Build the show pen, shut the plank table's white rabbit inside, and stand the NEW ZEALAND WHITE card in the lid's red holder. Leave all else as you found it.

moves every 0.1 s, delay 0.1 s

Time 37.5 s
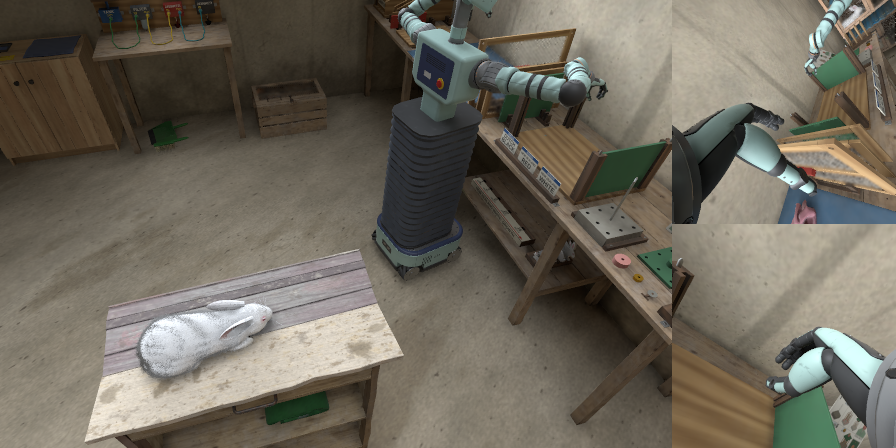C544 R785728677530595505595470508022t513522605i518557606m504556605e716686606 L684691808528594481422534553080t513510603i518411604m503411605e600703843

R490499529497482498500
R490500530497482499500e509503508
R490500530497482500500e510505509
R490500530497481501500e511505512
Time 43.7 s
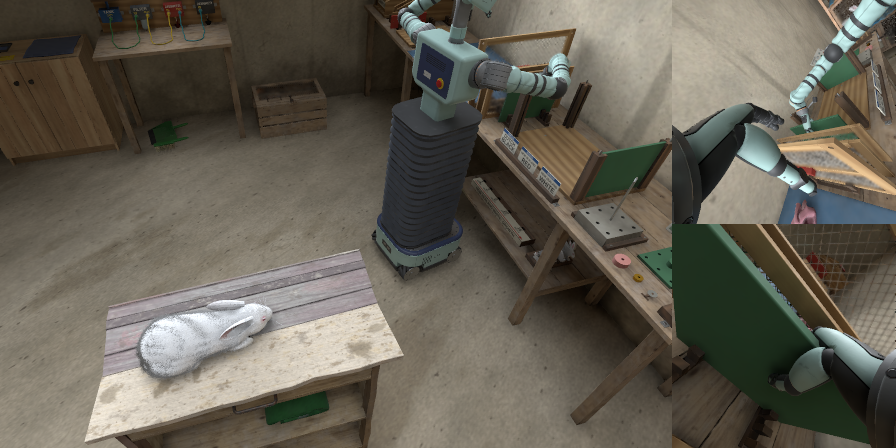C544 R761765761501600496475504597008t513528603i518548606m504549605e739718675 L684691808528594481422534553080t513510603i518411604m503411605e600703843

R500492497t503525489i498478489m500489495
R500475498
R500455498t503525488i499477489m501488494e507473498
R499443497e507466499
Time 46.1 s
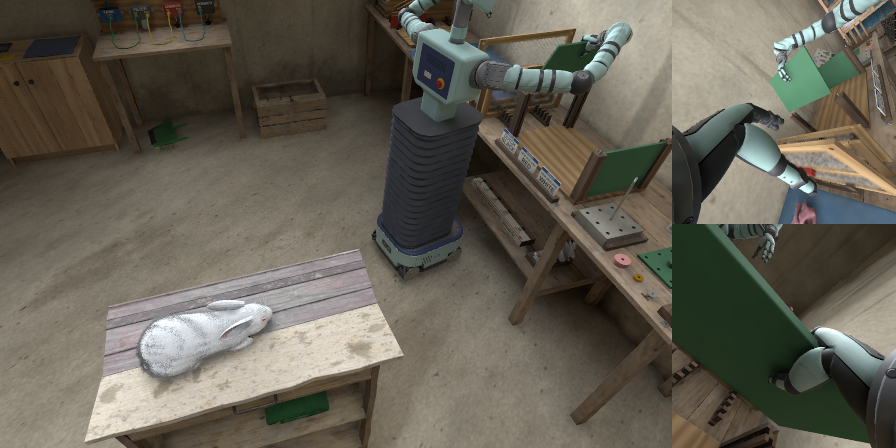C544 R776700720493595531476469592007t513527604i518545605m503546604e739694640 L684691808528594481422534553080t513510603i518411604m503411605e600703843

hold
hold
hold
hold
hold
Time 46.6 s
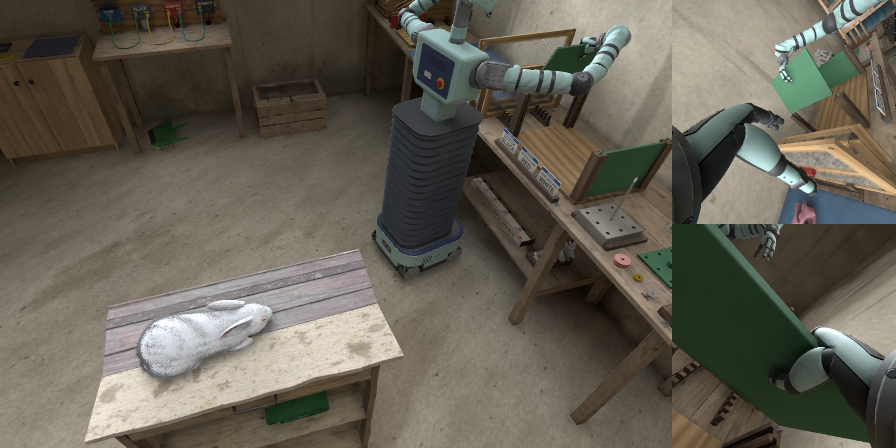C544 R776702720492595530476469592007t513527604i518545605m503546604e739695640 L685691808528594481422534553080t513510603i518411604m503411605e600703843

R498497499
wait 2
R499500499500501501500
R500503499
R501504498499501502500
R501503498499501502500
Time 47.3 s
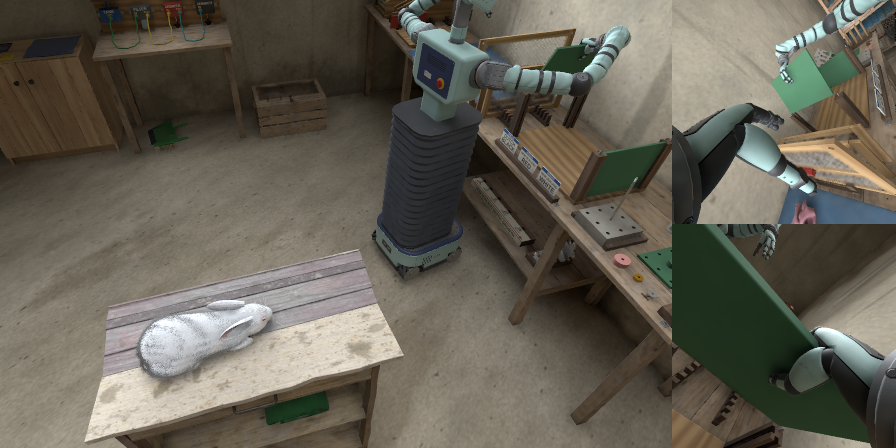C544 R776703720492595530477469592007t513527604i518545605m503546604e739695640 L684691808528594481422534553080t513510603i518411604m503411605e600703843

R500502499
R500502499
R499502499
R499503499500501501500
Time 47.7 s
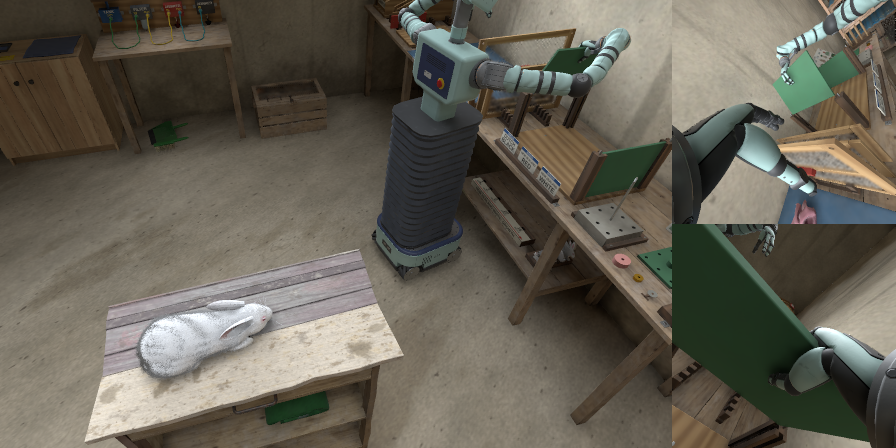C544 R777706720490595529479469593007t512527604i518545605m503546604e739696640 L685691808528594481422534553080t513510603i518411604m503411605e600703843

R499502498
R500500498500501500500
R501499499
R502499500500501499500
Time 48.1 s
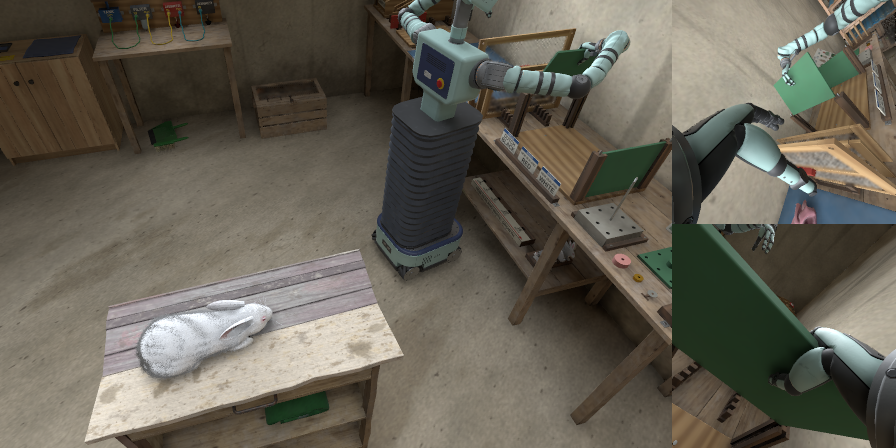C544 R777708720490595529480469593007t512527604i518545605m503546604e739697640 L684691808528594481422534553080t513510603i518411604m503411605e600703843

R499500499501500498500
R495501497501500497500
R496501494501499498500t502528487i498480489
R497499493500498498500
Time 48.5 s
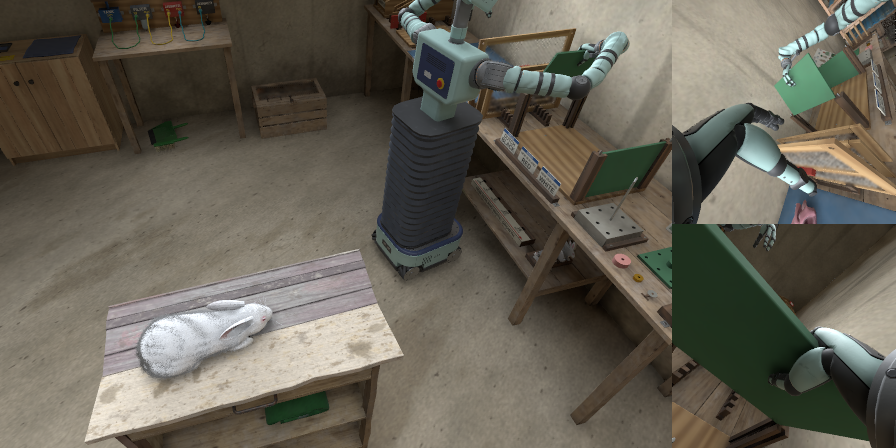C544 R777709720492595530480470593007t512527604i518545605m503546604e738698638 L684691808528594481422534553080t513510603i518411604m503411605e600703843

R496496503494498498500
R493494516487499497500
R491494524484500496500
R491495526483500495500
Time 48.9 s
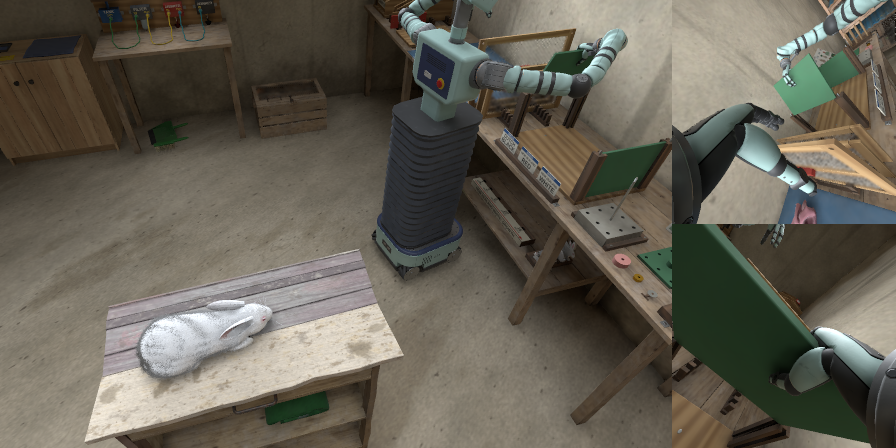C544 R776709722494597522477478595007t512528604i518546605m503547605e739696642 L684691808528594481422534553080t513510603i518411604m503411605e600703843

R491497526484500495500
R492498523486501495500
R494498513491500497500
R497497503497500499500
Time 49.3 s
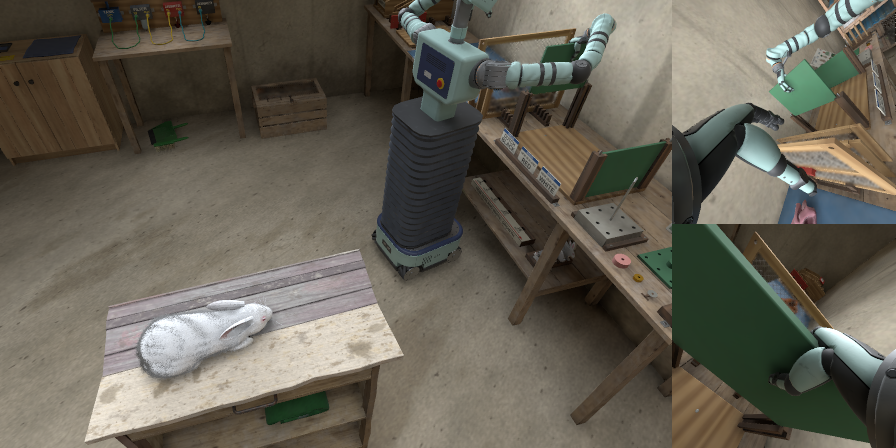C544 R773709732501600498477503597007t512527604i518546605m503547604e742688655 L685691808528594481422534553080t513510603i518411604m503411605e600703843

hold
hold
hold
R499511498
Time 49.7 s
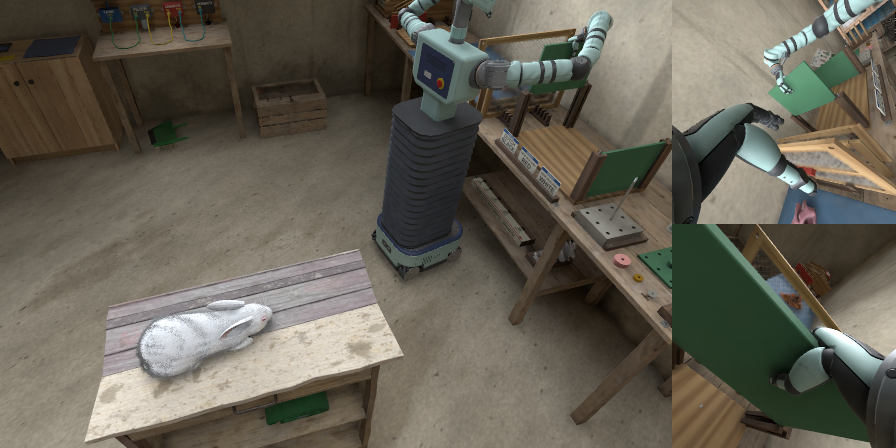C544 R773709733501600495477506597007t512527604i518546605m503547604e742687657 L684691808528594481422534553080t513510603i518411604m503411605e600703843

R499527498
R499539498
R499545499e500524494
R499547499e499525495
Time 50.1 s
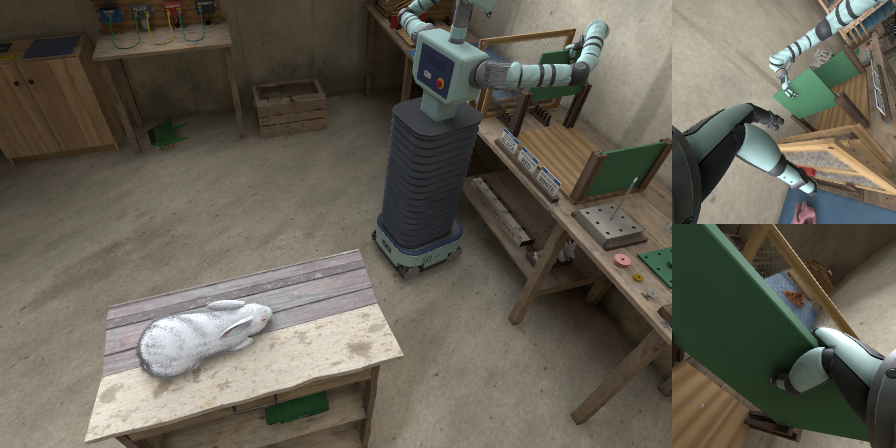C544 R773720733502600495477506597007t512527604i518546605m503547604e742694655 L684691808528594481422534553080t513510603i518411604m503411605e600703843

R499548498e499527498
R498547499e498528500
R498547499e497527500
R499545499e496525501
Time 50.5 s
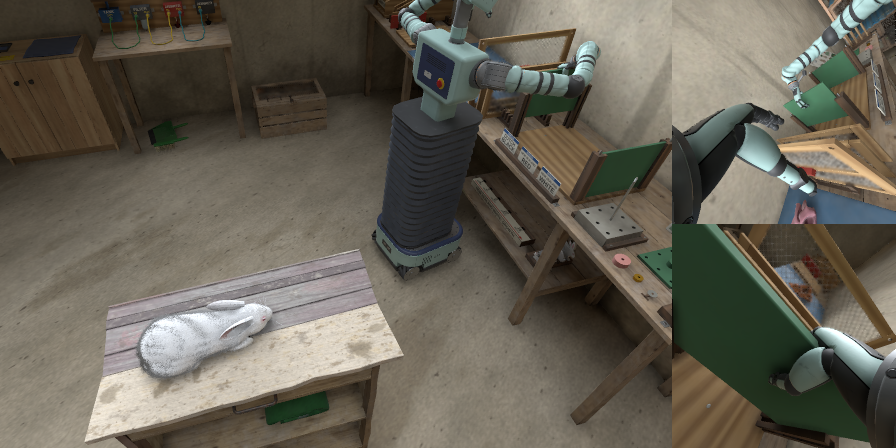C544 R773743733501600495476505597007t512527604i518546605m503547604e741706653 L684691808528594481422534553080t513510603i518411604m503411605e600703843

R499541499
R499529499
R499518498
R499510499
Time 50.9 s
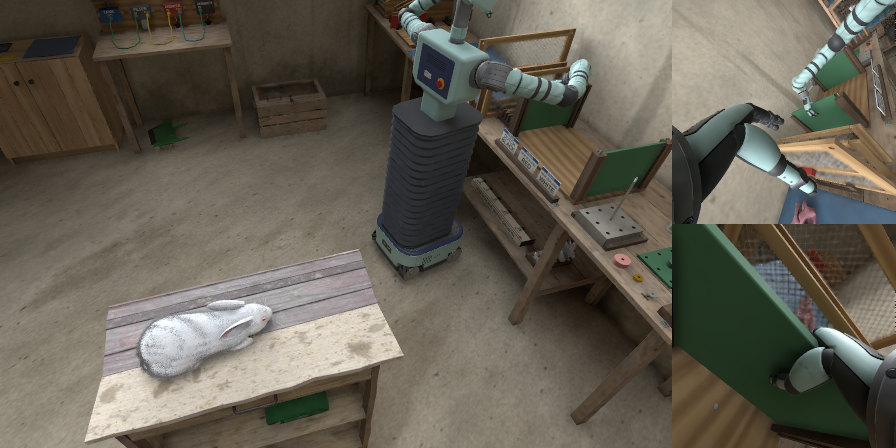C544 R773762733501600495477505597007t512527604i518546605m503547604e740716653 L685691808528594481422534553080t513510603i518411604m503411605e600703843

R498507499
R498502499
hold
hold
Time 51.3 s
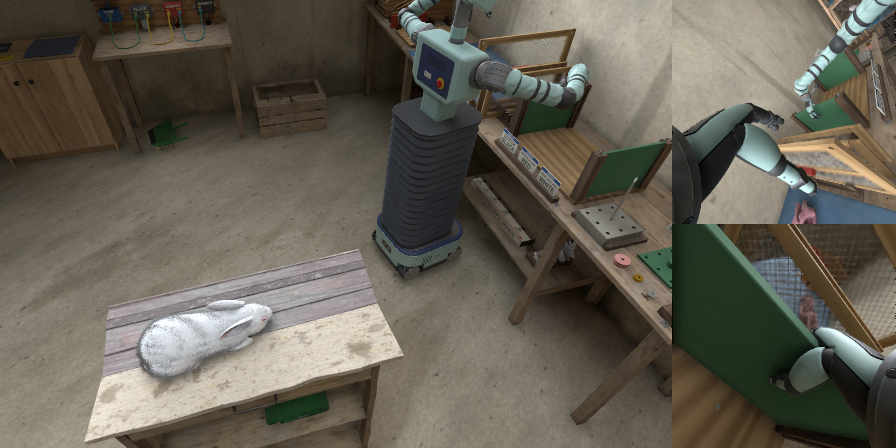C544 R773765733501600495477505597007t512527604i518546605m503547604e739718654 L684691808528594481422534553080t513510603i518411604m503411605e600703843

R499500499t501521492i499484492m501493497
R499499499t500508498i499494498m501498499
R499498498t500499500i501500500m500501500
Ri502501500m500501500
R499497499t500499500i501502500m499502500
